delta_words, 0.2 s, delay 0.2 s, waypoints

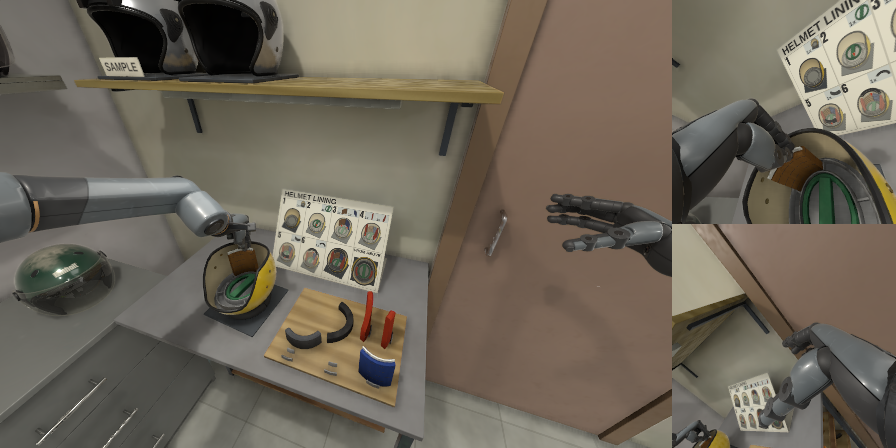R 384 228 347, -87 23 44, 43 -10 90, 96, tips 17 -13 122, 29 106 123, 6 107 125, -18 107 121. L -262 443 562, 0 99 13, 7 13 -99, 0, tips 16 -40 123, 24 -49 124, 6 -48 124, -13 -41 63. Base. Camera 612, 0 55 83, 100 0 0

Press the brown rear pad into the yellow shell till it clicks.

R left 1 down 1 away 3 tipaway 0 L left 2 down 4 away 4 tipaway 0t502492499i500502499m500504499r500500500 B500500500
